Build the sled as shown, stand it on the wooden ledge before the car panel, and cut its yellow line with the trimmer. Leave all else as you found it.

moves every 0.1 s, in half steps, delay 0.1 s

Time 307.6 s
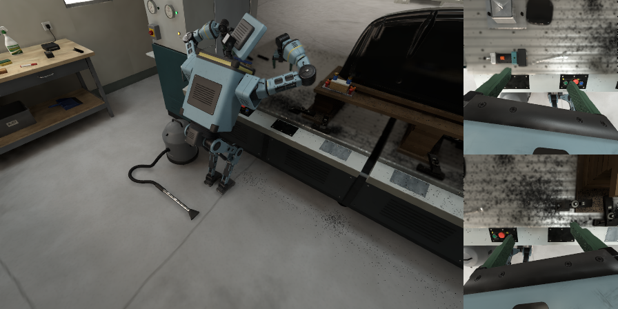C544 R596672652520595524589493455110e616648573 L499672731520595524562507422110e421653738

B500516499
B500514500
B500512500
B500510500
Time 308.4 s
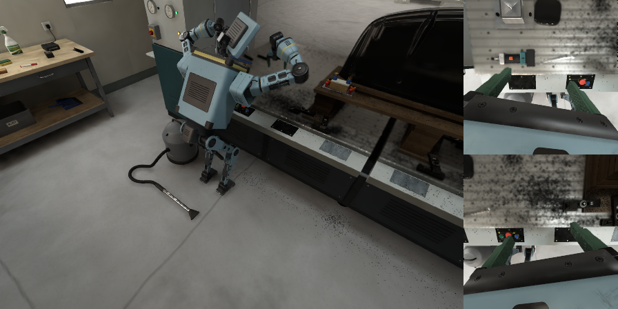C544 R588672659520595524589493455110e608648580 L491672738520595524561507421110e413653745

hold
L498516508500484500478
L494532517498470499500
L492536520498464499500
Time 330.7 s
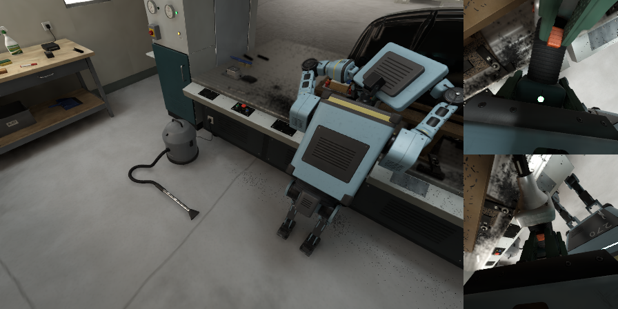C544 R714674551466594494518500402015e765637485 L697685547529596505518500402070e629649598

hold
hold
L498492499
R504484500
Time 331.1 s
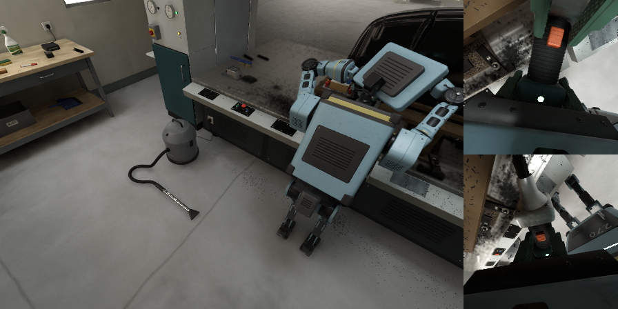C544 R714674551466594494518500402030e765637485 L697685547529596505518500402070e629649598

R512460502
R523450499501498498500
R531456491504492493500
R539472482506484488500 L495484506501492498500
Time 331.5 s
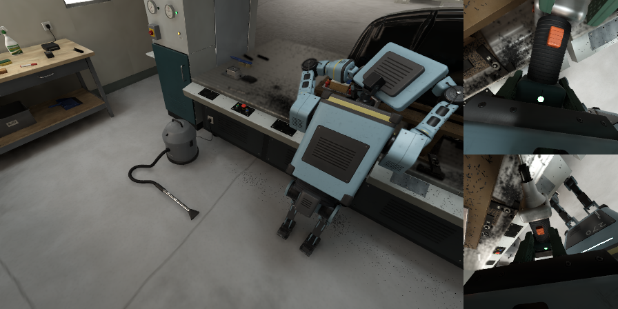C544 R718666551467594494520501402030e764635485 L697685547529596505518500402070e629649598

R541490474507476481500e506484476 L483470520501478498500
R542498472509472478500 L476462533499468497500
R542500472510472476500 L473462535499466497500
R543502477509474478500 L475464539501466498500
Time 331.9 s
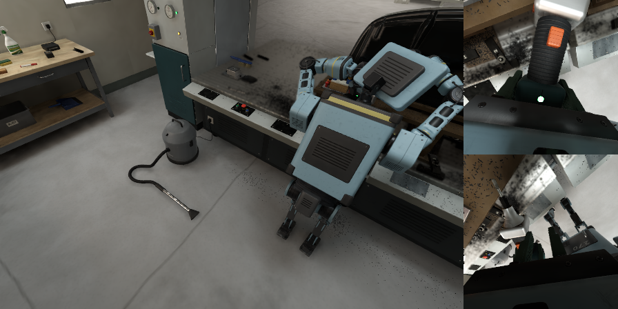C544 R727664545482598496538503407030e765632480 L693680553527596510536500407070e625646598

R542502484509474478500 L478466538501466498500
R538504492511474479484 L478468538501466498500
R530506502513474480500 L477472540501466498500
R526506511515474483500 L478472547502466496500e468488497
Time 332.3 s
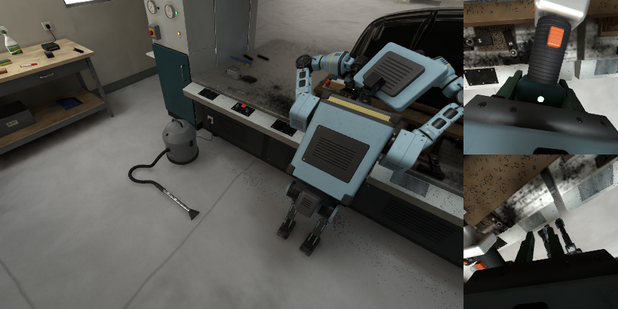C544 R736665542499600502556502417019e768632475 L688674561523596517559500419070e618644598

R524508519521474486500 L476474555501466498500e465490498
R520508526523474490500 L477476562501466498500e464496500
R517508533523474490500e512510486 L476480569503466499500e465502502
R516510540523474490500e511510492 L478484574503466499500e470504501
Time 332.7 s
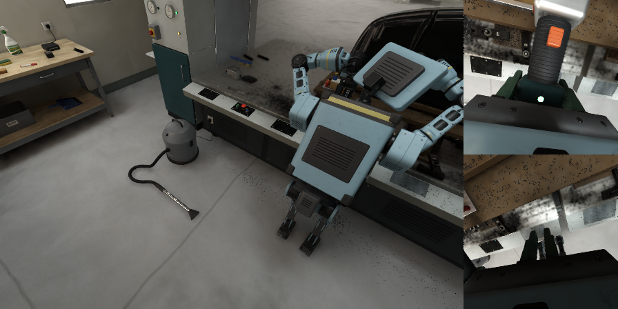C544 R741666547507598518572507431014e771633472 L684671574518596522578499438070e611643598

R514510543523474490500 L479488575501466498500e474506502
R512510542523474490500 L486492558503474499500e481504502
R512510542523474490500 L493494526e494500499
R512510542523474490500 Le498498499
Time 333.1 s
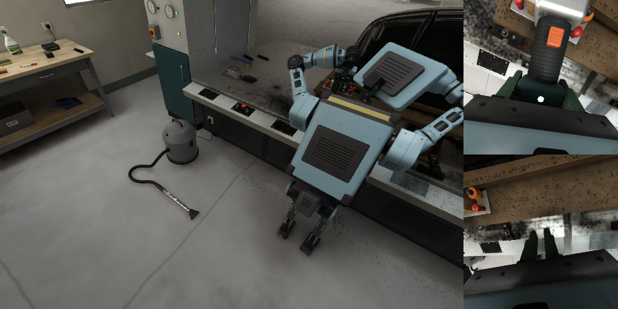C544 R744669557510593537585511449014e773636471 L680670589513596525590500457070e605644599

R512508542523474490500
R512508542525474490500
R512510542525474490500
R510508541523474490500
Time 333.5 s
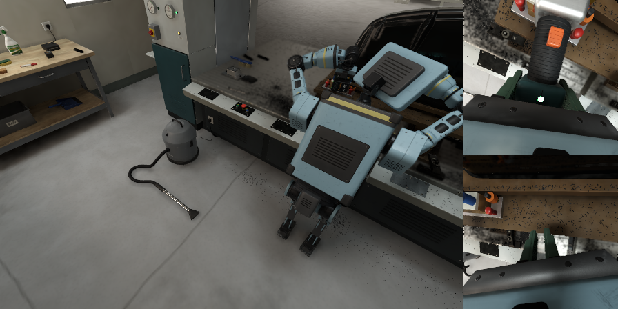C544 R747671567508584554594511469014e776642470 L680670589513596526590500456070e605645599

R510508541523476490500 L501492498503500499500
R509508543523476490500
R510508541523474490500
R510508541524474488500e511528497 L498492499
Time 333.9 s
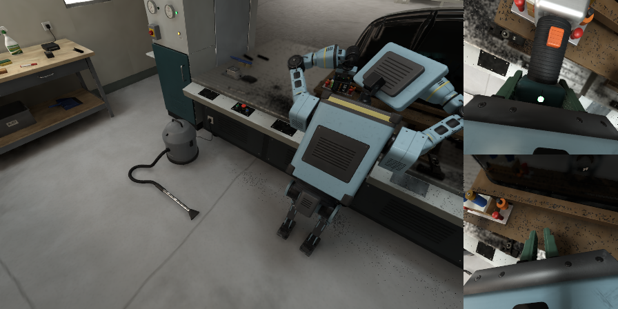C544 R749673576502573569599507490014e779649470 L680670589513596526590500456070e605645599

R508508540524474488500
R507504531520480492500
R504502513
hold
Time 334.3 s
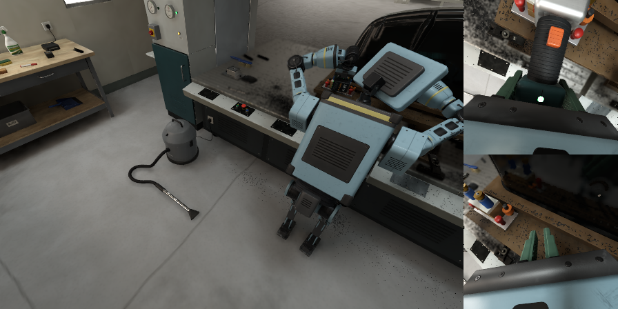C544 R751674584495562579600500507014e781656470 L680670589513596526590500456070e605645599

R496498498500500500500
L499492497
hold
R501500498
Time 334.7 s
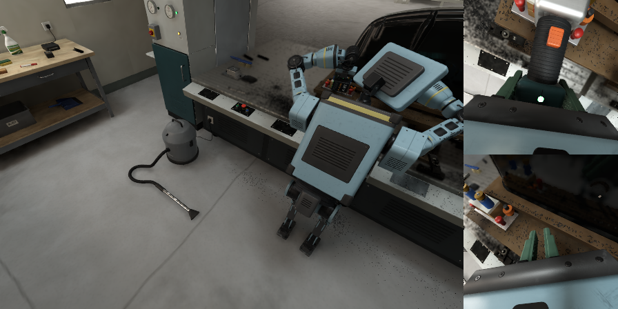C544 R751674584495561579600500507014e781656470 L680670589513596526590500456070e605645599

R502500496 L502490496
hold
R499498497
hold
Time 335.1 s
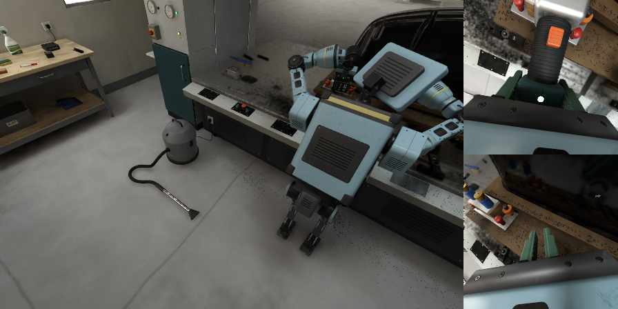C544 R751674584495561579600500507014e781656470 L680670588513596526590500456070e606644599

hold
L499496506
L503500513503502499500
L502498510
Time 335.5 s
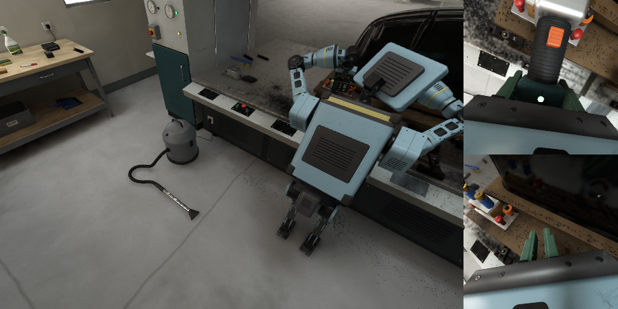C544 R751674584495561579600500507014e781656470 L680670590513596526590500456070e605645599

L501494503503500499500
hold
hold
R477502518500484500540 L503510506
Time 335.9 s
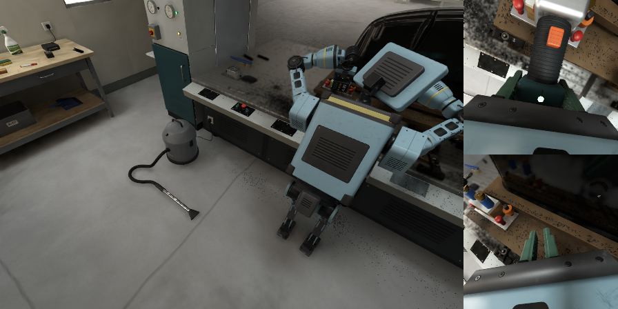C544 R751674584495561579600500507014e781656470 L681671591513596526590500455070e605645600

R456502538500468500540 L510528516
R448504548500462500540 L512528524
R449504546500462500533 L513518527e498508504
R449504541500462500500 L512506524e499504502
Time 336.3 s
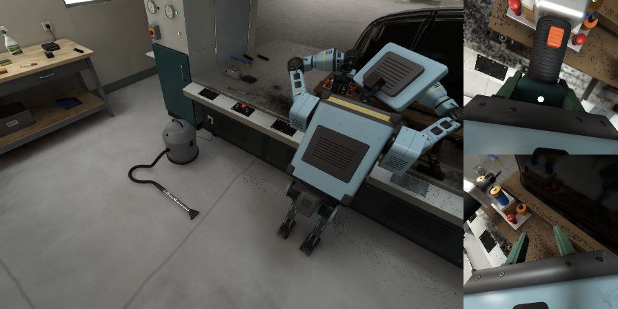C544 R742675592477562575596500529057e779659478 L683677595513596526589500455070e606649601

R448502540500462500500 L510498523e504504502
R449502541500462500500 L510496521e506502501
R449502541501462498500 L510496521e504500500
R450504540501462498500 L509494518e504500500
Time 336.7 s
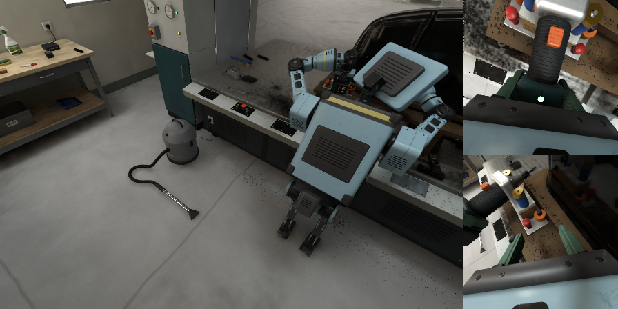C544 R731676602456562565583500556068e771664492 L686679600513596526589500455070e607650601

R450504540500464500500 L506492514e503496499
R450506540500466500500 L505492516
R454514537501470498500 L505494516
R459524535500482500500 L504496513
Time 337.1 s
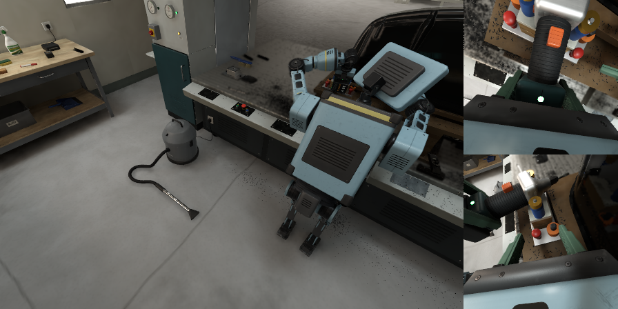C544 R720677610440563550565500576068e756665507 L687679602513596525589500455070e608650601

R468528531500496500500 L504496513
R483520520
hold
hold
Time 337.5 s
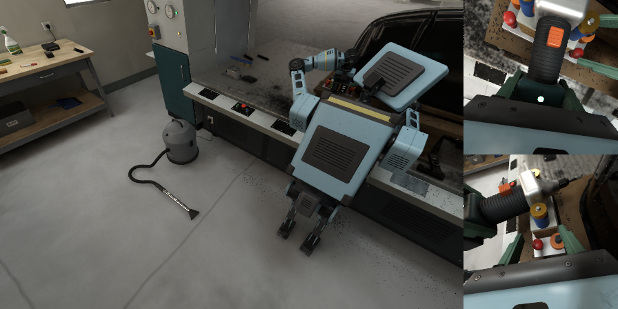C544 R713681615438563547561500579068e745666515 L687679602513596526589500455070e608650601

hold
hold
R501502503
R497506510
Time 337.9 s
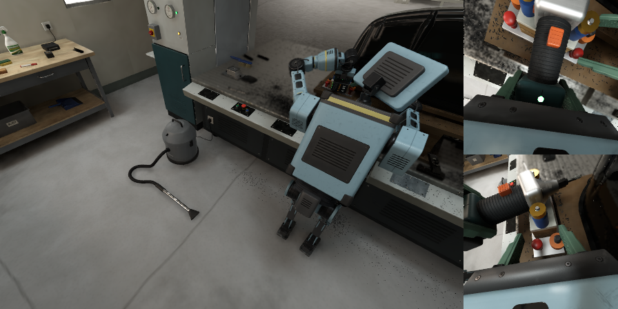C544 R714681615439563548561500579068e745666515 L687679602513596526589500455070e608650601

R492516520500504500500
R487522525
R485520519
R485516515
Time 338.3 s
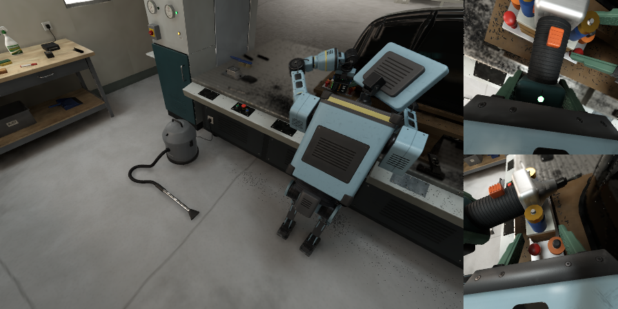C544 R712684619439563549562499578068e741667517 L687679602513596526589500455070e608650601

R488518514
R491514513
hold
hold
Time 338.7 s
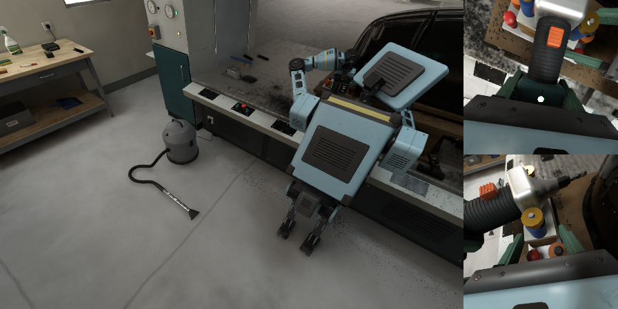C544 R709687621439563549562499578068e737668519 L687679603513596526589500455070e608650601

hold
R501504503498500499460
R499502502498500499460
R498500499500500500460
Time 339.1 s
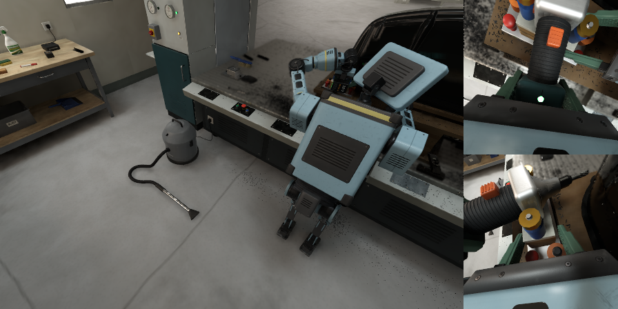C544 R709687621440563548562500578060e736668519 L688679604513596526589500454070e608650601

R504500502501502503460
R504500502499502502460
R502500501500502500460
hold
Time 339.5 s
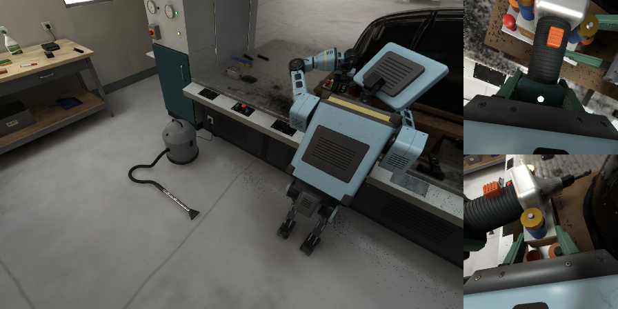C544 R709687621439563548562500578056e736668519 L688679604513596526589500454070e608650601

hold
hold
hold
hold
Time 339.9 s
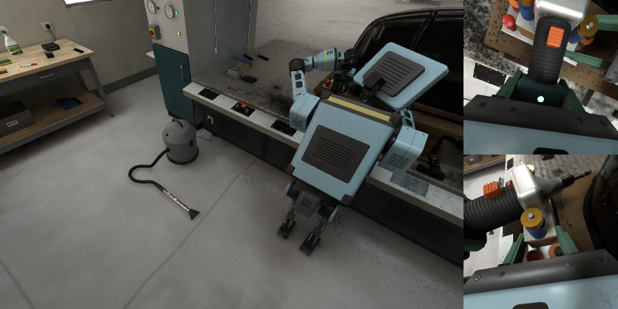C544 R709687621439563548562500578056e737668519 L688679604513596526589500454070e608650601

hold
hold
hold
hold
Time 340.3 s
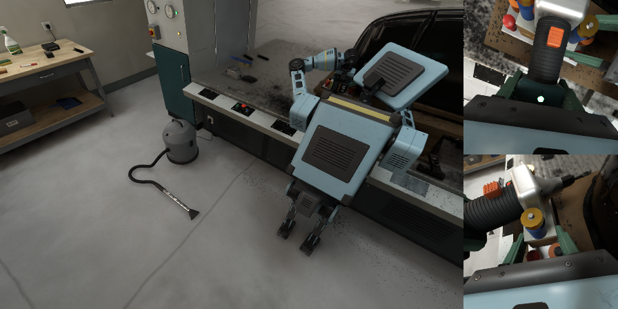C544 R709687621439563548562500578056e737668519 L688679604513596526589500454070e608650601

hold
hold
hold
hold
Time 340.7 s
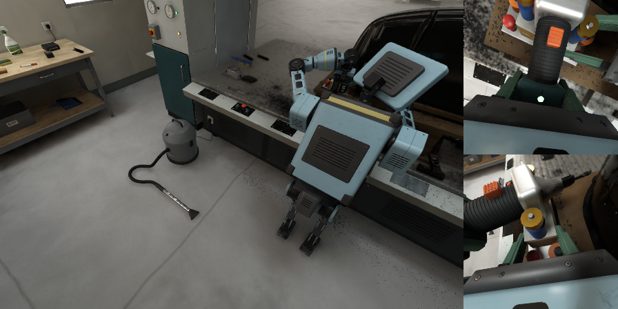C544 R709687621439563548562500578056e737668519 L688679604513596526589500454070e608650601

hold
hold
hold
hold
